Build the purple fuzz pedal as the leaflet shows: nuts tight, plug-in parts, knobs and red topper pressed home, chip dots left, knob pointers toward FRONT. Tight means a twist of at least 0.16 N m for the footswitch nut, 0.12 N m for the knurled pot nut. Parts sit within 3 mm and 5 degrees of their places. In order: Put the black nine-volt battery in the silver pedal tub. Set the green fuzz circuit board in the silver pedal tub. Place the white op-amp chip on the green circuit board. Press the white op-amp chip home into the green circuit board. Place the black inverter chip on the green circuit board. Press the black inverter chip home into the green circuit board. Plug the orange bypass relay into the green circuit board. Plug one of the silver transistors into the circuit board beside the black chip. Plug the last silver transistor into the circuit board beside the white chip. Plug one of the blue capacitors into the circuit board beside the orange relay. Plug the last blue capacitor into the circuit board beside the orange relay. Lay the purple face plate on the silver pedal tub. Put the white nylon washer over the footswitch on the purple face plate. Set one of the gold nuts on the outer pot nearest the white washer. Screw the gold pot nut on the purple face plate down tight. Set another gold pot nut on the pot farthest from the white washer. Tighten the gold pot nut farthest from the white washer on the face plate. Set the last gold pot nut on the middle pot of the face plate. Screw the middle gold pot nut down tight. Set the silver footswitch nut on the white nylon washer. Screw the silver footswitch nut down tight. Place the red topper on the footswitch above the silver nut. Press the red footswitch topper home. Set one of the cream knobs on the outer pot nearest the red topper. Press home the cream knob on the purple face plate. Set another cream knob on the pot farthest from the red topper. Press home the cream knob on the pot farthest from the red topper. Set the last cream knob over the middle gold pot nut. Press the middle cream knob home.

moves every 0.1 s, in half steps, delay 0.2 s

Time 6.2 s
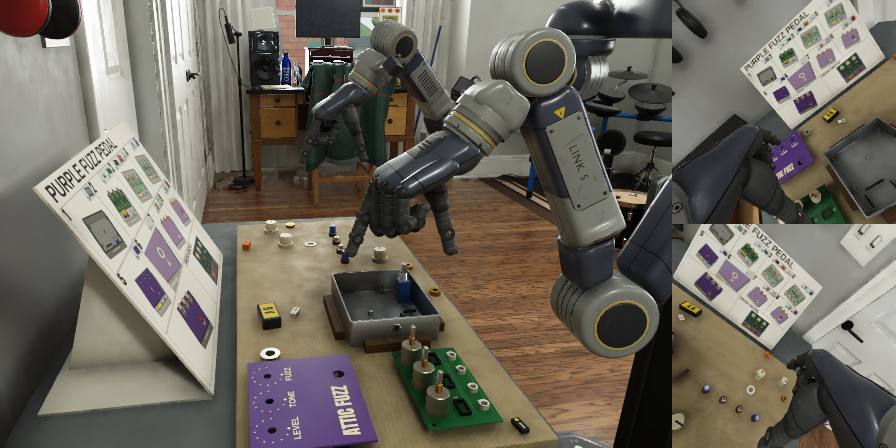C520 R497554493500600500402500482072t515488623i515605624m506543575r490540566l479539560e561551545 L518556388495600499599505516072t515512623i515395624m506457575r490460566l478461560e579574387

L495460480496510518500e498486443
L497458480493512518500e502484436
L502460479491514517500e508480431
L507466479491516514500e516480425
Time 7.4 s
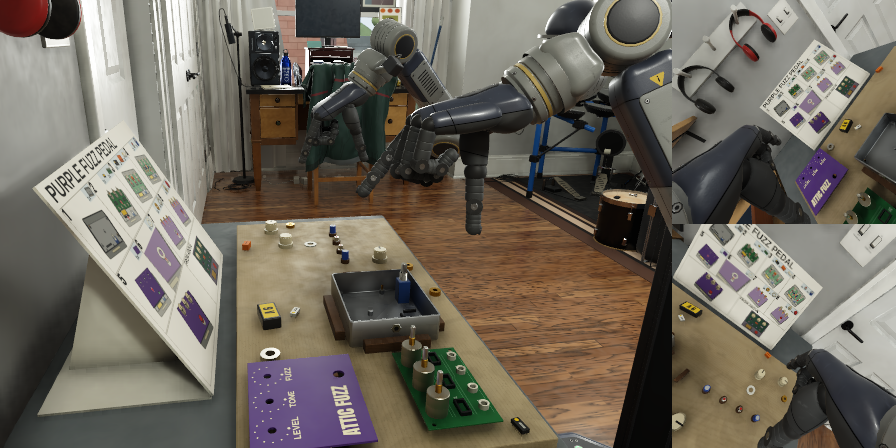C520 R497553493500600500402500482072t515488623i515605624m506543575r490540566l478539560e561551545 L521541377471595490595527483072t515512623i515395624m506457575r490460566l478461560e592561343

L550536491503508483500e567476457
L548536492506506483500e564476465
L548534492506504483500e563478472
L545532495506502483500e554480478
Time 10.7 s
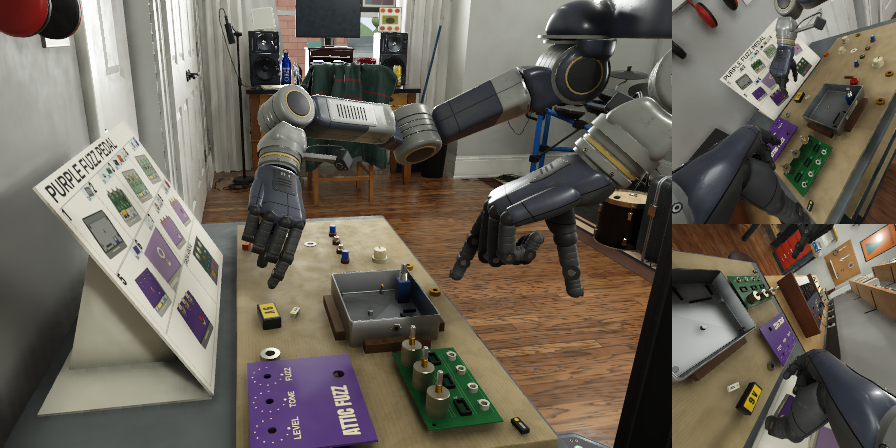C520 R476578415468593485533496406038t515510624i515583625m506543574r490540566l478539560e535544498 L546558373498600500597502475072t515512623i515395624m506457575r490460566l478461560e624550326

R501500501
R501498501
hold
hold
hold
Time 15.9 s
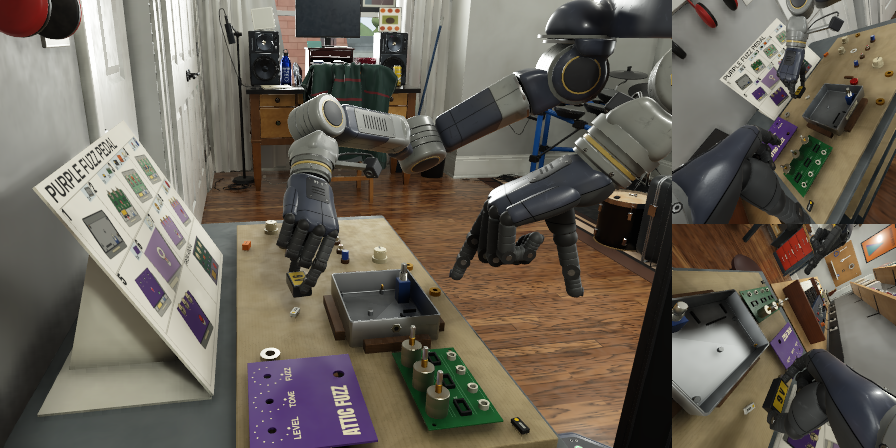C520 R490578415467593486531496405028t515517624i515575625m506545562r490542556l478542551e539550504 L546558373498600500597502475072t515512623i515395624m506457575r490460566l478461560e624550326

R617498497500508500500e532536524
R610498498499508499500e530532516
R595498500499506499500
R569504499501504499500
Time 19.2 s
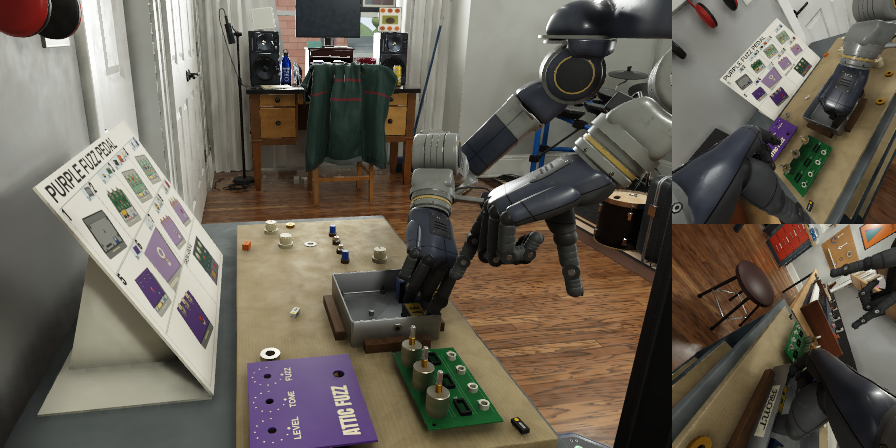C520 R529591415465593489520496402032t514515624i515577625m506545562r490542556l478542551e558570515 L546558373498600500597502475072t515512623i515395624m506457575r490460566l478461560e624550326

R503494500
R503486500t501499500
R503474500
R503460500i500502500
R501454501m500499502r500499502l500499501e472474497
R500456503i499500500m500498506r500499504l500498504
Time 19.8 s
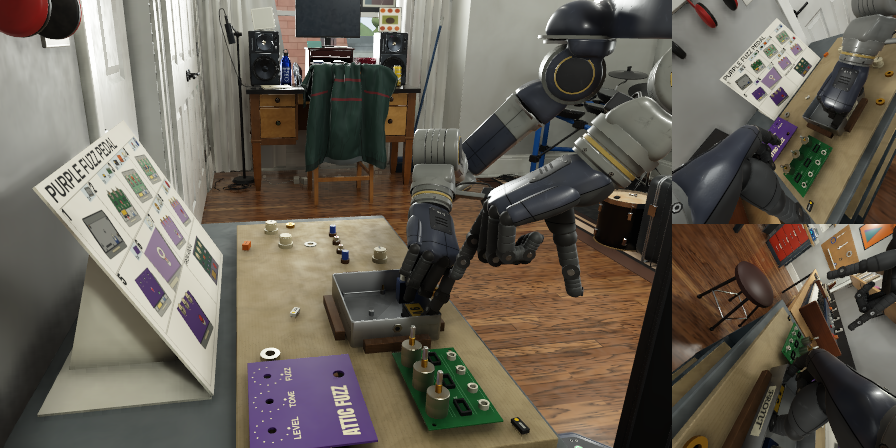C520 R529588415466593489520496402033t515514624i516578625m506545562r490542556l478542551e557569515 L546558373498600500597502475072t515512623i515395624m506457575r490460566l478461560e624550326

R500468503t500501500m500498507l501497504
R501486501m500499507r500499506l501499505
Rm500500506
Rr500500504l500500503
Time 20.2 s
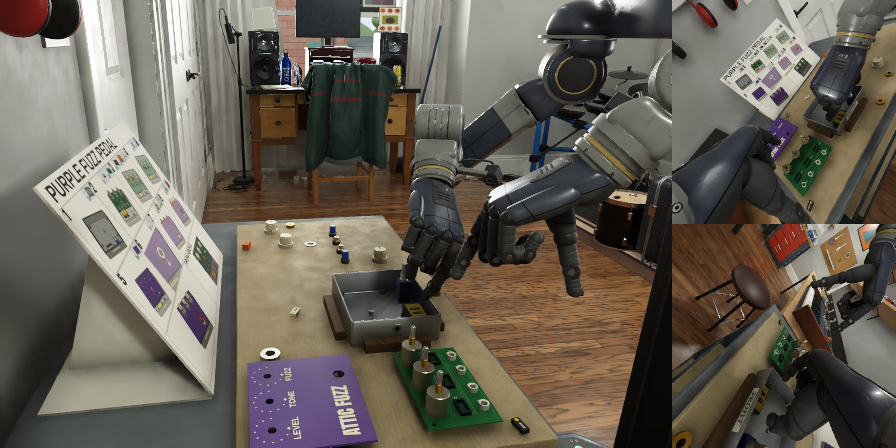C520 R529579415465593489520496402032t515514624i515579625m506543568r490541560l478540554e552564514 L546558373498600500597502475072t515512623i515395624m506457575r490460566l478461560e624550326

Rr500500502
Rr500500502l500500502
hold
hold
hold
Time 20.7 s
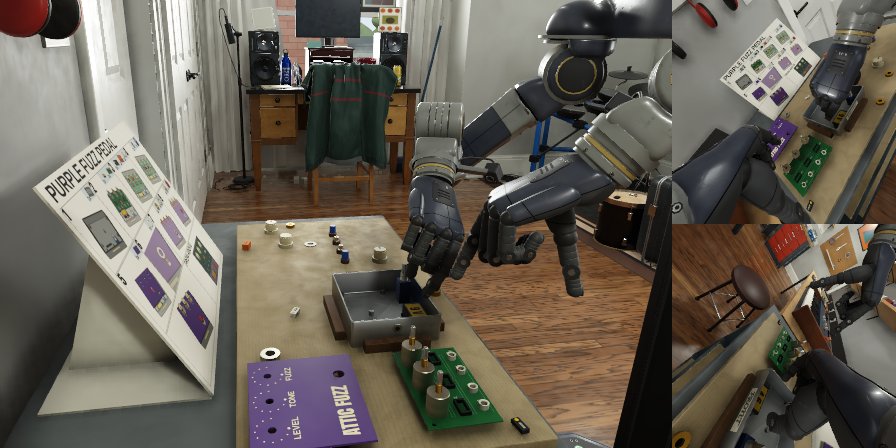C520 R529579415465593489520496402031t515515624i515579625m506543574r490540566l478539559e551564514 L546558373498600500597502475072t515512623i515395624m506457575r490460566l478461560e624550326

R500476508501504499500 L483498503500518500500t500492501i500513501
R500454520500510497500 L465498504500540500500t500488501i500516501
R499446545500522492500 L448500506500560500500t500487501i500514501
R498450575502536487500 L435504508501572501500t500487500i500513500
R496464593500544486500 L433518509501574501500t500487500i500513500
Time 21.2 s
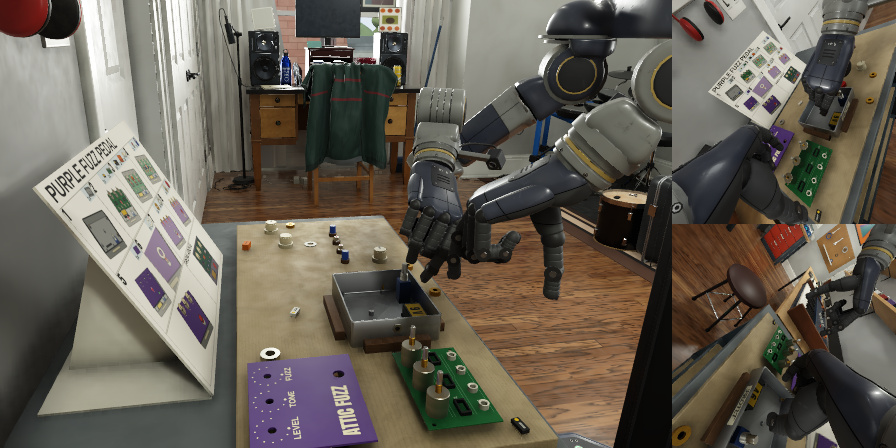C520 R529573418467594491514496401031t515515624i515579625m506543574r490540566l478539559e550562514 L541558373498600501590502456055t515502624i515409625m506457575r490460566l478461560e621549326

R497480600499548484500e532508550 L441536508500566503500t500487500i500511500
R497490603499550484500e542514549 L460554505499546501500t500488500i500512500e459506515
R497496603499550484500e552520544 L482562501499524501500t500490500i500505500e487516513
R497498603496550484500e558524539 L496552501t500491500i500505500
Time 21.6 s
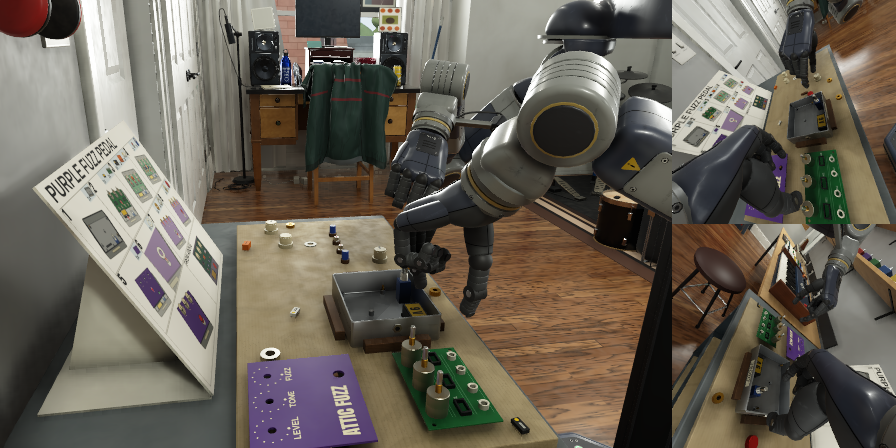C520 R528566438476597500480496402031t515515624i515579625m506543574r490540566l478539559e554563523 L526564375499600503557503418032t515487624i515424625m506457575r490460566l478461560e606547327

R499500605495552483500e562526535 L501536501t500498499i500506499
R497500606493552484500e565524529 L503516500500500500500t502483496i503523494m500500498r500500498l501499498
R496500605493548487500e563522525 Lt500499500i500501500m500499500r499500500l500499500
R496500593492544489500 L501500501t501485497i502511497m500500498r500500499l500499499
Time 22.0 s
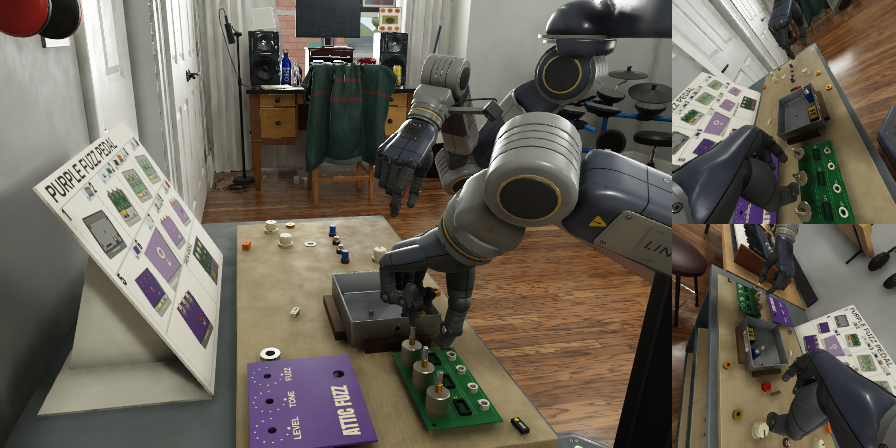C520 R527566461489599503444496417031t515515624i515579625m506543574r490540566l478539559e567568532 L525575375499600503551503414018t515477624i515433625m506457574r490460566l479461560e605551329

R499502576493536490500 Lt499505502i498489503m500500501r500500501l500500501
R499506554494526494500
R500508531497516497500
R500506514
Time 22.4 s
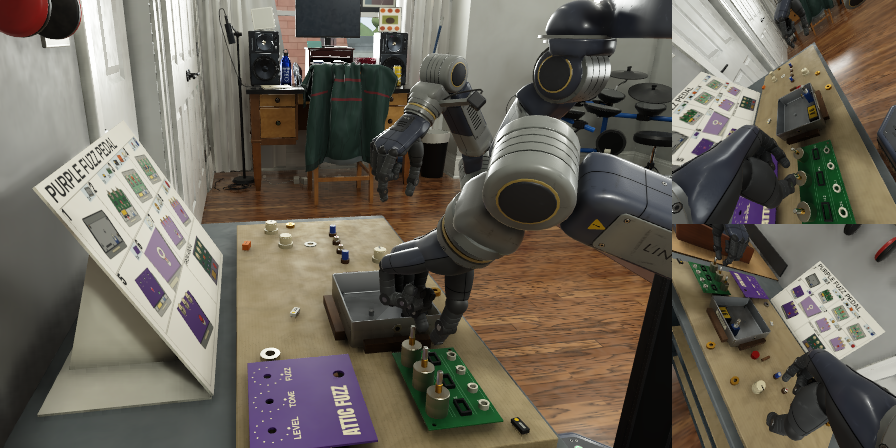C520 R526566480497600499421497438031t515515624i515579625m506543574r490540566l478539559e580573535 L525575375499600503551503414008t516470623i516438625m506457574r490460565l479461559e605551330

R501502504
hold
hold
hold
hold
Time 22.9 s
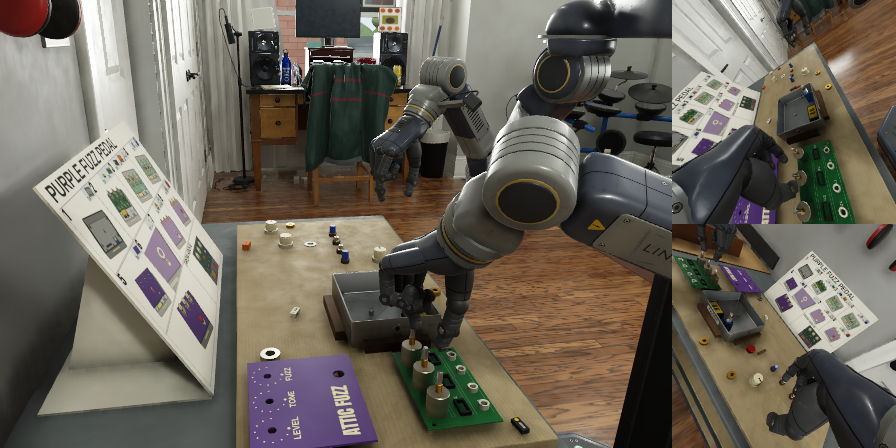C520 R526567482498600498419498442031t515515624i515579625m506543574r490540566l478539559e584575535 L525575375499600503551503414016t515475625i515432626m506457574r490460566l479461560e605551330

L503498500
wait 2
L500504500
L500512500
L500520500
L501528501
L501530501
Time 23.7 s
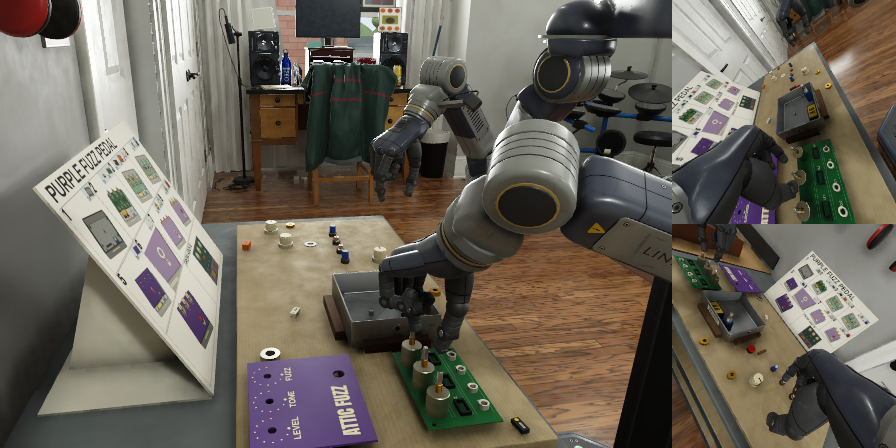C520 R526567482498600499419498442031t515515624i515579625m506543574r490540566l478539559e583575535 L525576375499600503551503414016t515475625i515432626m506457574r490460566l479461560e605552330

L503530500
L503524500
L501518501
L501512501
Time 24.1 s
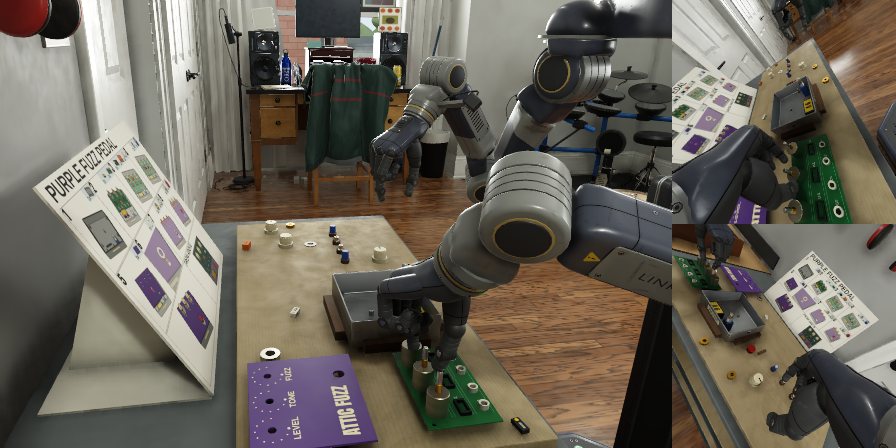C520 R526567482498600499419498442031t515515624i515579625m506543574r490540566l478539559e583575535 L525583375499600503551503414016t515475625i515432626m506457574r490460566l479461560e607555332

L501508501
L500504500
hold
hold
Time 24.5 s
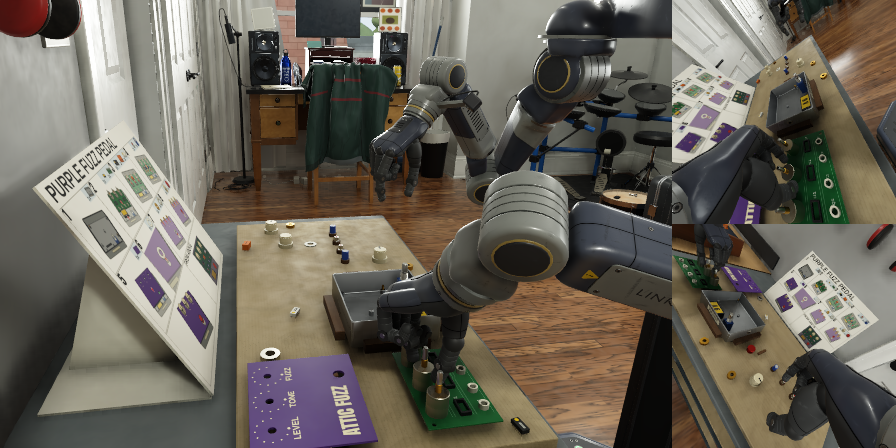C520 R526567482498600499419498442031t515515624i515579625m506543574r490540566l478539559e583575535 L525586375499600503551503414016t515475625i515432626m506457574r490460566l479461560e607557333

L503498500
Lt500494500i500506500
Lt500493500
Lt500494500i501507500
Lt500497499i500505499
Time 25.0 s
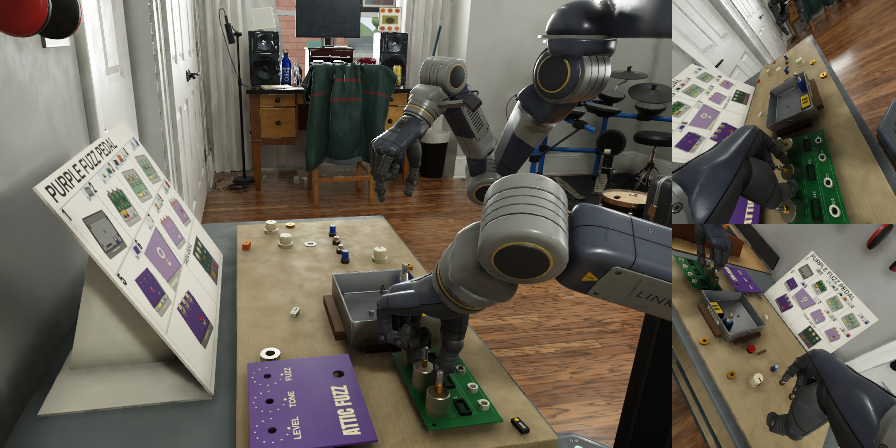C520 R526567482498600499419498442031t515515624i515579625m506543574r490540566l478539559e583575535 L525586375499600503551503414012t515472625i515434626m506457574r490460566l479461560e607557333

Lt501491497i502511496m500500498r500500498l500500498
Lt501484495i502516494m500500497r500500497
Lt502482494i503517494m500500497r500500497l501500497
Lm500500497r500500497
Lm500500497r500500497l501499498
Lm500500497r500500497l501499498
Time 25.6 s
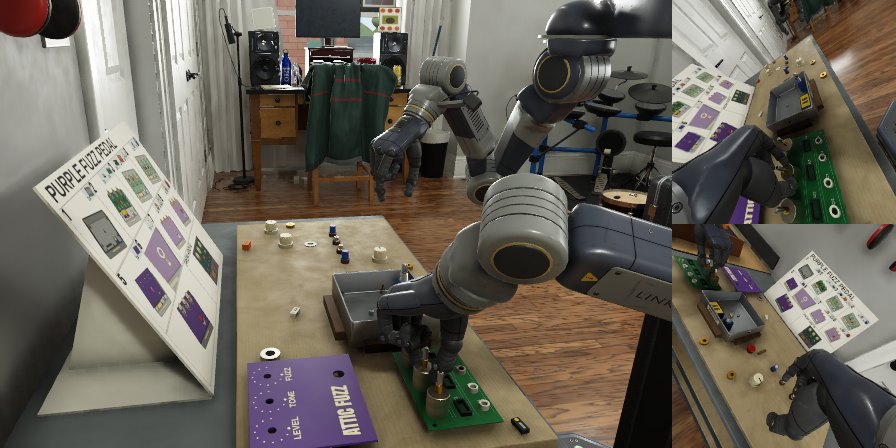C520 R526567482498600499419498442031t515515624i515579625m506543574r490540566l478539559e583575535 L525586375499600503551503414009t515471624i515437625m506456572r490460563l479461557e607557333

L501496501
L501490501m500500497r500499497l500500498
L501484501
L503478500m500500497r500499497l500500498
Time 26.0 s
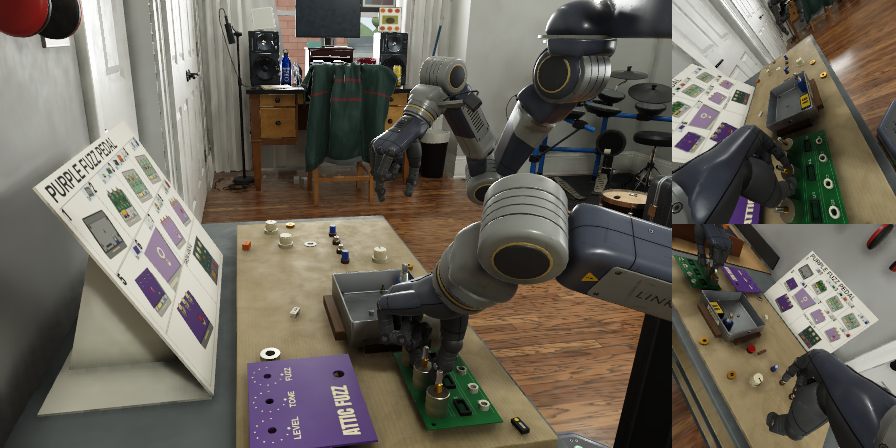C520 R526567482498600499419498442031t515515624i515579625m506543574r490540566l478539559e583575535 L525586375499600503551503414009t515470624i516437625m506456568r490460560l479460555e607557333

L503472500e496484490
L501472501m500499497r499499498l500499498e493482490
L501476501
L501484501
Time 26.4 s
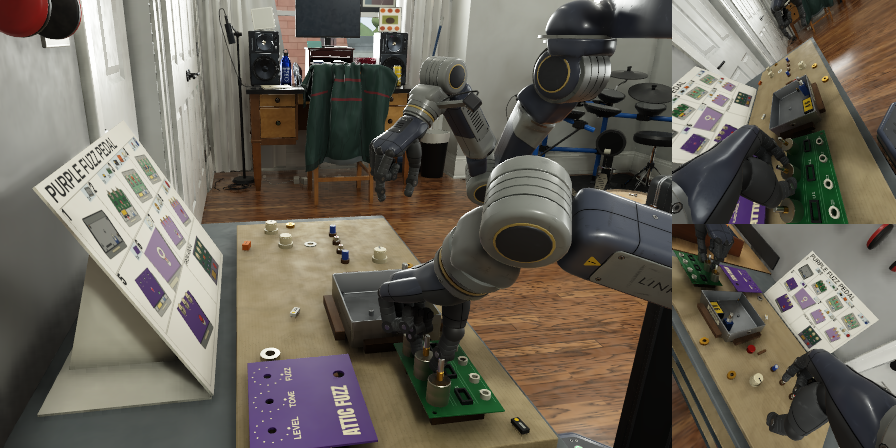C520 R526567482498600499419498442031t515515624i515579625m506543574r490540566l478539559e583575535 L525582375499600503551503414009t515470624i516437625m506456565r490459557l479460552e607555331

hold
hold
hold
L500482506
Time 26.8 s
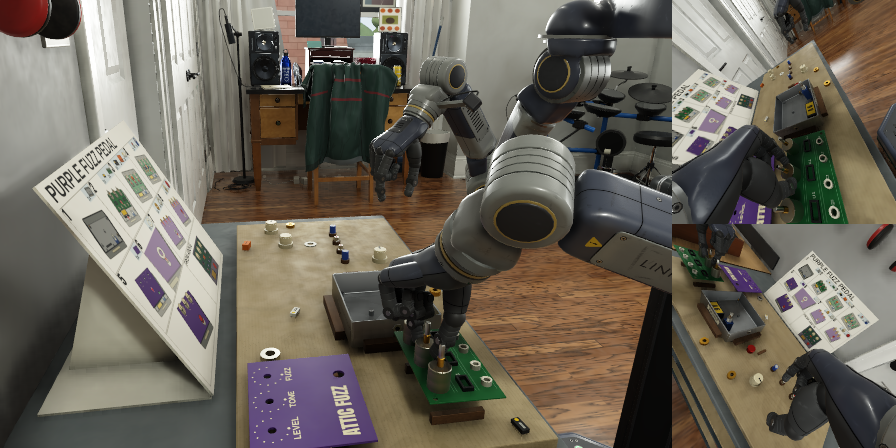C520 R526567482498600499419498442031t515515624i515579625m506543574r490540566l478539559e583575535 L525578375499600503551503414009t515470624i516437625m506455563r490458556l478459551e606553331

L497464514
L488458534
L480462553
L475472566500498500500e449478508
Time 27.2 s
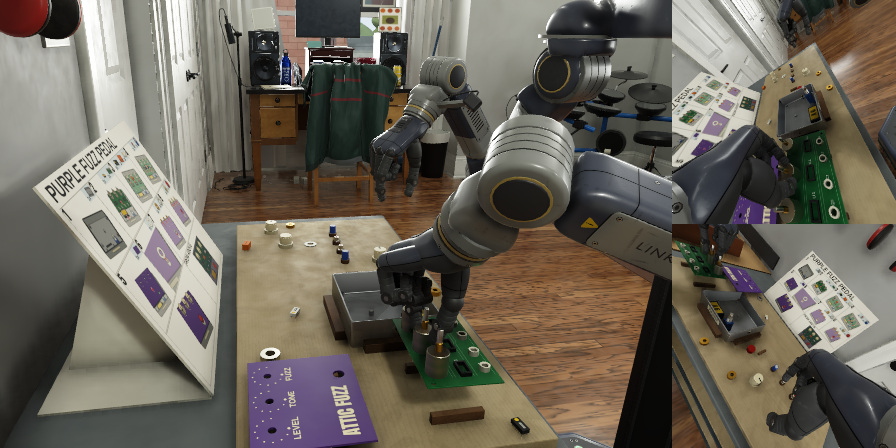C520 R526567482498600499419498442031t515515624i515579625m506543574r490540566l478539559e583575535 L524574377499600502551503414009t515470624i516437625m506455563r490458556l478459551e604551330

L472484572e449480514
L471492573e447486521
L474496573e447490526
L474498573501498499500e449492528
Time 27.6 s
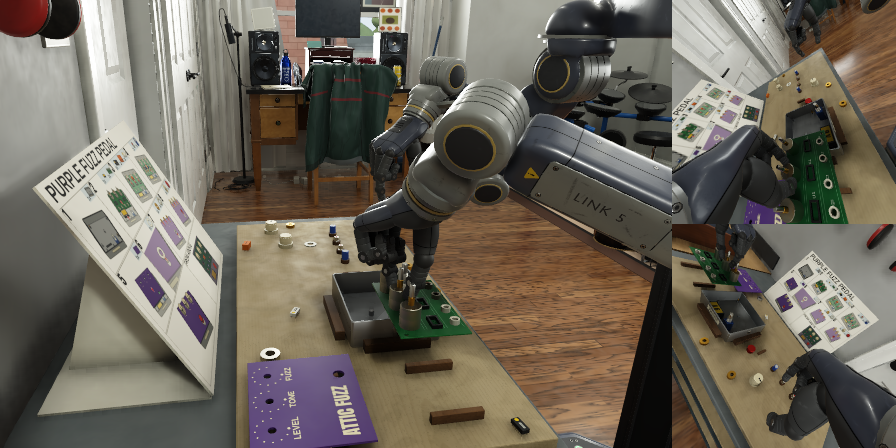C520 R526567482498600499419498442031t515515624i515579625m506543574r490540566l478539559e583575535 L518569392499600502551502414009t515470624i516437625m506455563r490458556l478459551e593547332

L472500572e449490530
L472504572e450492535
L474510568e456496538
L481524552e471506531
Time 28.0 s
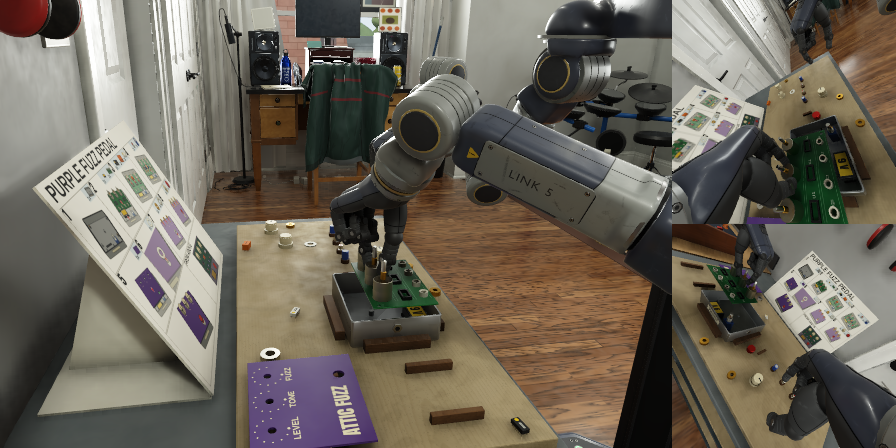C520 R526567482498600498419498442031t515515624i515579625m506543574r490540566l478539559e583575535 L511569408500600503552502415009t515470624i516437625m506455563r490458556l478459551e581544338

L490536532e487514521
L497532514t503483495i502516495r500499500l500499500
L500524503
L501512499
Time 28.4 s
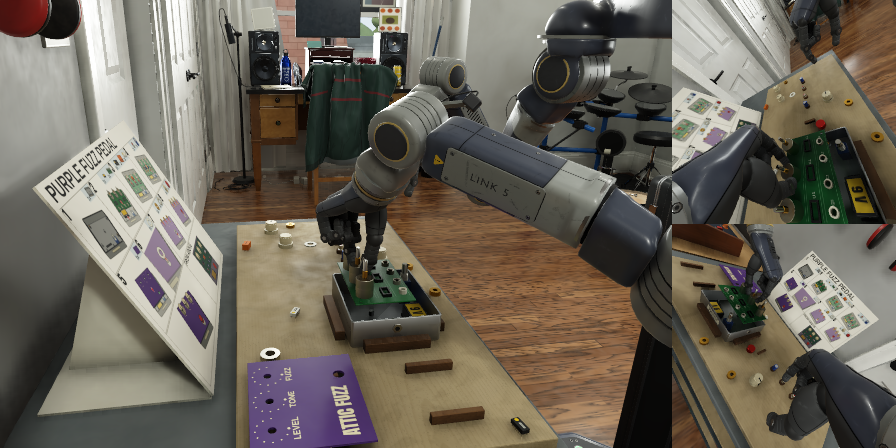C520 R526568483498600498419498442031t515515624i515579625m506543574r490540566l478539559e583575535 L507575418500600503552502415009t515470624i516437625m506455563r490458556l478459551e575545344

hold
hold
hold
L501500499501504501500
L503504497503510503500
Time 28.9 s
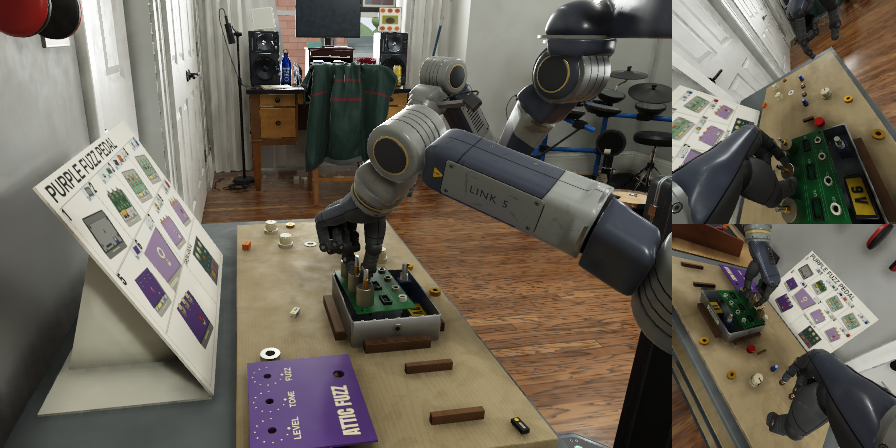C520 R526567482498600498419498442031t515515624i515579625m506543574r490540566l478539559e583575535 L507578418500600503552503415009t516470624i516437626m506455563r490457556l478458551e575547345

L503508497
L503510500
L503514500
L503518500
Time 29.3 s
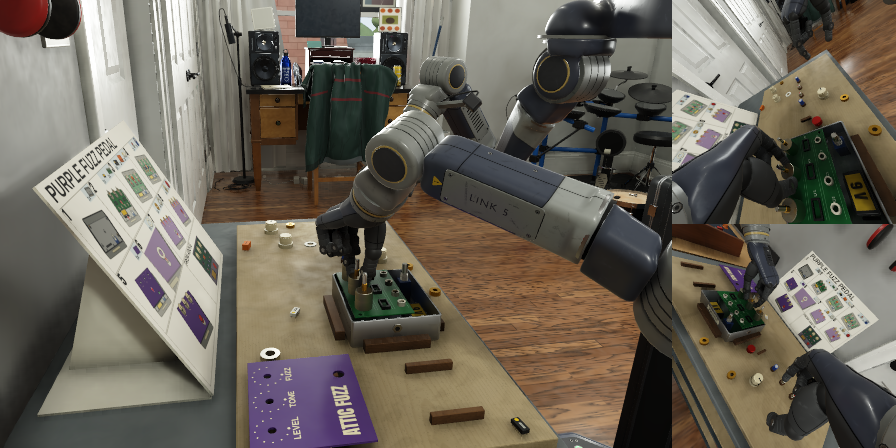C520 R526567482498600498419498442031t515515624i515579625m506543574r490540566l478539559e583575535 L507579418499600504548504413009t516470624i516437626m506455563r490457556l478458551e576548345

L501520499
L501518499
L501514499
L501512501
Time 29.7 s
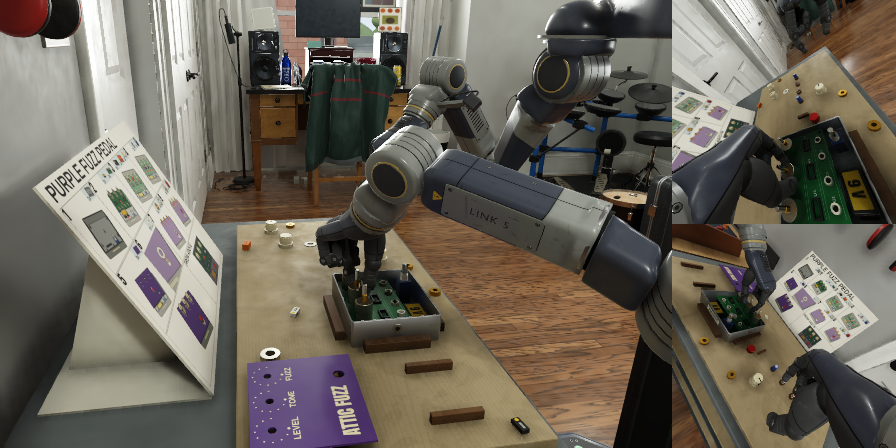C520 R526567482498600498419498442031t515515624i515579625m506543574r490540566l478539559e583575535 L507583417499600504548504413009t516470624i516437626m506455563r490457556l478458551e577551346

L501510501
L503506500
hold
hold
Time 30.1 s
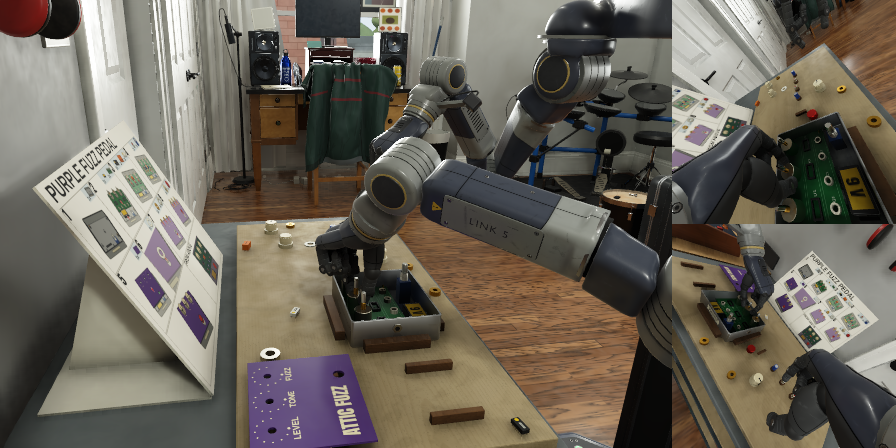C520 R526567483498600498419498442031t515515624i515579625m506543574r490540566l478539559e583575535 L507586418499600504548504413009t516470624i516437626m506455563r490457556l478458551e578552346

L503500500t500492498i501509498
Lt501500500i500501500
Lt500502500i500499500
Lt500503500i500498500
Lt500503500i500497500
Li500497500
Lm500501503r500501502l500501501
Li500499499m500501506r500503503l501502505
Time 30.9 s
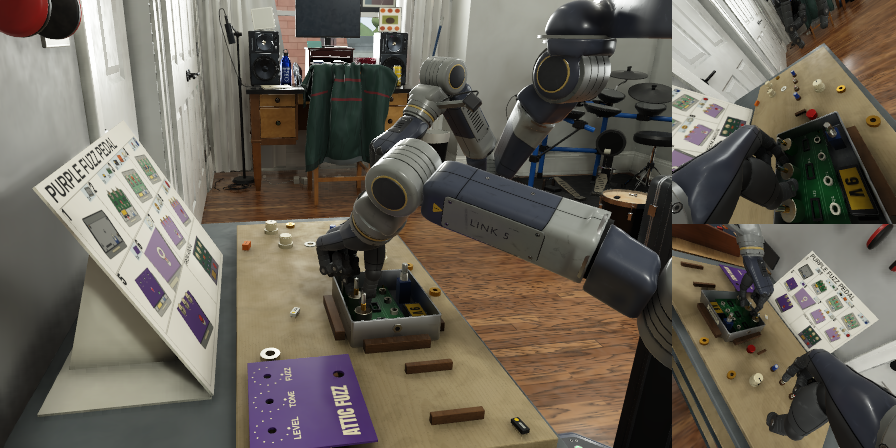C520 R526567482498600498419498442031t515515624i515579625m506543574r490540566l478539559e583575535 L507586418499600504548504413014t516473624i515434626m506455563r490457556l478458551e578552346

Lt499500500m500500506r500502506l500501503
Lm500500506r500501504l501501505
L500498500m500500505l501501504
Lm500501503r500500502
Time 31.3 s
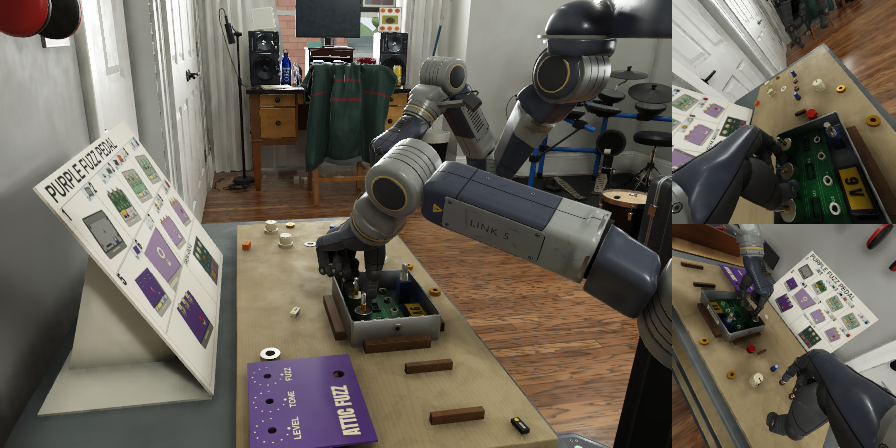C520 R526567482498600498419498442031t515515624i515579625m506543574r490540566l478539559e583575535 L507586418499600504548504413016t516474624i516432625m506456568r490460560l478460555e578552346

L501492499m500500502r500500502
L503486500m500500502r500500502l500500501
L503474500r500500502e492482494
L503462500r500500502l500500501
